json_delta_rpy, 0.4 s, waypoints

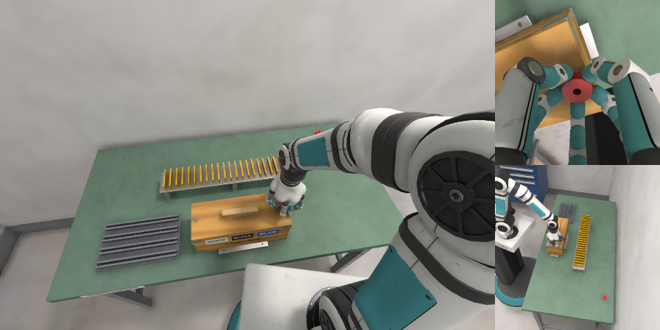R 384 116 158, 0 0 -100, -87 -50 0, 29, tips 0 -22 147, 21 -7 146, 12 18 148, -14 19 147, -21 -7 147. Base. Camera 16 196 826, 61 7 -79, 12 -99 0

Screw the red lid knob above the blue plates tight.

{"arm": {"position": {"x": -0.3, "y": 0.5, "z": -0.4}, "rotation": {"roll": -0.1, "pitch": 0.1, "yaw": 29.0}, "grip": 0.21, "thumb": {"thumb_x": 0.0, "thumb_y": -2.9, "thumb_z": -0.3}, "index": {"index_x": 2.4, "index_y": -0.4, "index_z": 0.0}, "middle": {"middle_x": 0.7, "middle_y": 1.2, "middle_z": -0.8}, "ring": {"ring_x": -1.9, "ring_y": 2.0, "ring_z": -0.2}, "little": {"little_x": -2.4, "little_y": -1.1, "little_z": -0.1}}, "base": {"forward": -0.1, "left": 0.2, "turn_left": 0.0}}
